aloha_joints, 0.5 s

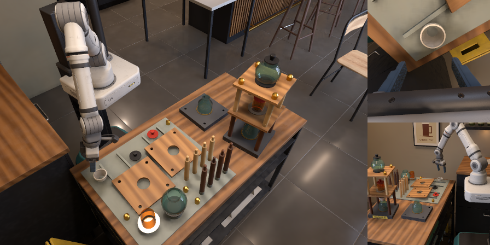R joints 40 34 113 -22 34 -74, 404 -352 133, -13 -16 -98, 79 -61 0, 76. Torso joints 545. Camera 1094 -644 1082, -40 55 -73, 79 61 2
[0.703, 0.601, 1.974, -0.380, 0.589, -1.295, 0.69, 0.545]

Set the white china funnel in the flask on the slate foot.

[0.571, 0.606, 2.023, -0.708, 0.574, -1.100, 0.69, 0.545]
